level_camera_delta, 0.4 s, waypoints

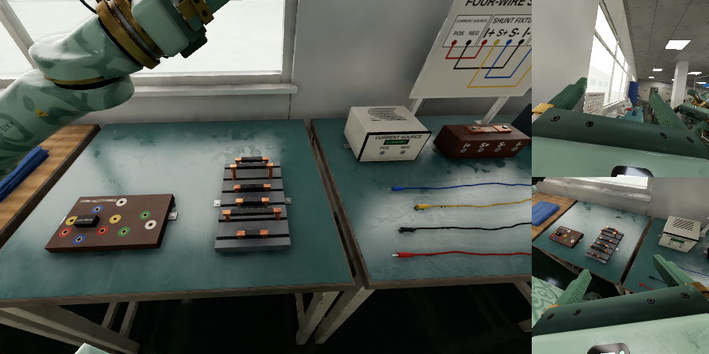R 282 102 132, -43 58 69, 80 -11 59, 110. L -27 -2 327, 83 -47 31, 37 6 -93, 110. Base. Camera 517, 0 71 71, 100 0 0

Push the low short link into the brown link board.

R500500500 L543582426517544531500 B500500500
